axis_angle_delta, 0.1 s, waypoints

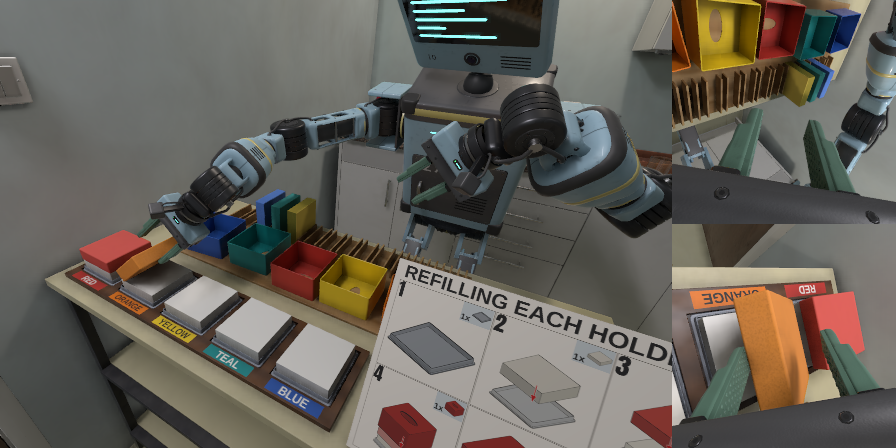R 720 -527 932, 34 -64 -69, -1 -74 68, 63. L 528 -29 1126, -22 -70 -68, 0 -70 72, 38. Base. Camera 1068 85 1339, -79 -38 -49, -46 88 5

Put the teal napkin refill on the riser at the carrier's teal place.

right position: 0.0 2.2 -3.0; rotation: 0.71 0.52 0.47 0.7
left position: 0.0 0.0 0.0; rotation: 0.77 0.17 0.62 0.1
base: -0.1 0.1 0.0
